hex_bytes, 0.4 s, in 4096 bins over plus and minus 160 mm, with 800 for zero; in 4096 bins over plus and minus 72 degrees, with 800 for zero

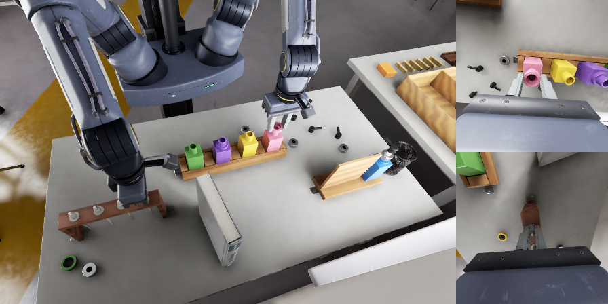R -177 564 242, 0 100 0, 25 0 -97, 11. L 178 556 476, 0 100 0, -95 0 -30, 35. Base. Camera 693, 4 83 56, 100 -5 0

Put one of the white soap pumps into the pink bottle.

800800800800800800F098007FD8278007FE9DFC0D800800800
